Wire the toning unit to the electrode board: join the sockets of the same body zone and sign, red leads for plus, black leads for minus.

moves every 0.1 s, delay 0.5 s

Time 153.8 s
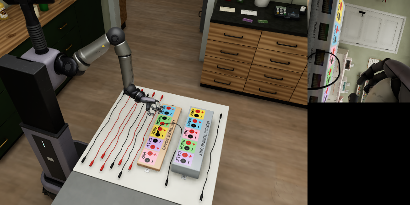C544 R502755492529554421593466511010t514523590i515555591m505536562r491534555e451668542

B482501499
hold
hold
hold
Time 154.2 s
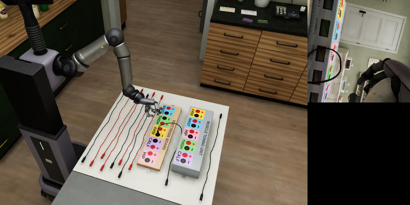C544 R500755488529554421593466511010t514523590i515555591m505536562r491534555e449668539

hold
hold
hold
hold
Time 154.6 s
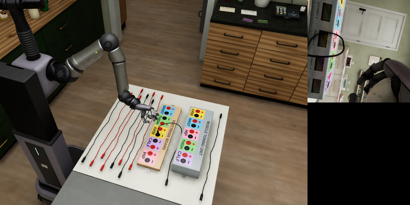C544 R497755480529554421593466511010t514523590i515555591m505536562r491534555e446668530

hold
hold
R499498500e497501502
Re493502503
